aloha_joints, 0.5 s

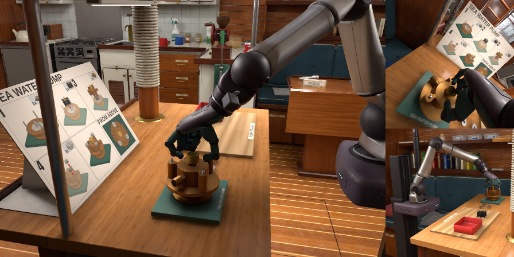R joints -20 27 30 90 -52 47 70, 517 333 102, 0 0 -100, 100 6 0, 27, tips 16 18 106, 16 77 107, 6 43 74, -10 40 66, -21 39 59. Torso joints 579. Base. Camera 342 964 432, 25 -90 -36, -96 -27 1
[-0.341, 0.467, 0.527, 1.572, -0.909, 0.828, 1.227, 0.28, 0.016, 0.018, 0.106, 0.016, 0.077, 0.107, 0.006, 0.043, 0.074, -0.010, 0.040, 0.066, -0.021, 0.039, 0.059, 0.579, 0.000, 0.000, 0.000]

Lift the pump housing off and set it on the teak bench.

[-0.342, 0.467, 0.525, 1.576, -0.911, 0.824, 1.230, 0.20, 0.017, 0.023, 0.106, 0.017, 0.072, 0.107, 0.007, 0.043, 0.074, -0.010, 0.040, 0.066, -0.021, 0.039, 0.060, 0.579, 0.000, 0.000, 0.000]
